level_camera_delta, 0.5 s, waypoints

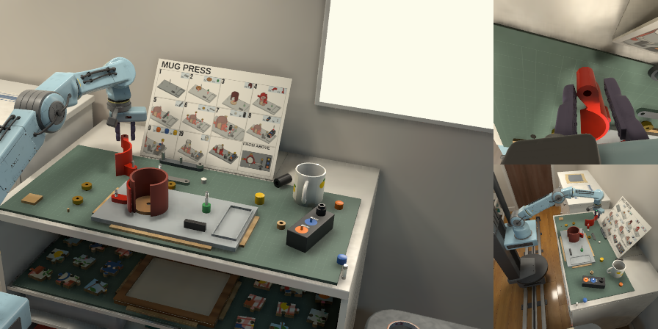R -330 824 1728, 0 100 -1, 98 0 18, 31. Base. Camera 1762, 2 46 89, 100 -5 0

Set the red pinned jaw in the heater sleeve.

R502509500501500500500
